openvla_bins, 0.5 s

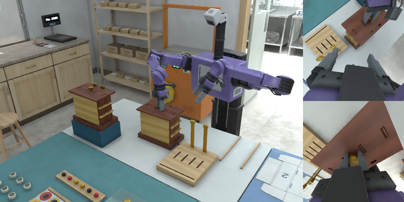R 54 38 1703, 4 90 44, -38 -39 84, 27. L 256 -25 1605, -53 76 38, 1 -45 89, 94. Base. Camera 1009, -3 -90 -44

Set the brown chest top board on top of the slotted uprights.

129 133 130 128 128 128 0 128 128 128 128 128 128 255 128 128 128
